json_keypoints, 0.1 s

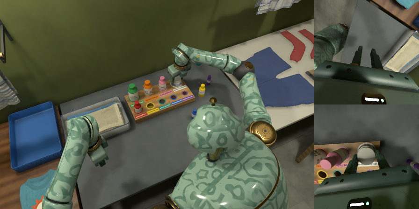R 669 -264 70, 20 -4 -98, -12 -99 1, 50. L 480 285 191, 1 0 -100, 100 -6 1, 25. Base. Camera 63 326 967, 48 -36 -80, -64 -77 -4
{"right": {"points": [645.2, -259.8, 187.6, 673.7, -229.7, 69.7, 665.2, -299.2, 70.7]}, "left": {"points": [479.6, 285.3, 310.8, 503.1, 283.8, 191.0, 457.8, 286.7, 190.6]}, "base": [0.0, 0.0, 0.000]}

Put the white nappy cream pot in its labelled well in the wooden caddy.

{"right": {"points": [644.4, -260.1, 187.8, 673.7, -225.0, 69.8, 663.9, -304.4, 70.9]}, "left": {"points": [479.5, 285.3, 310.9, 502.9, 283.8, 191.0, 457.7, 286.6, 190.7]}, "base": [0.1, -0.2, 0.000]}
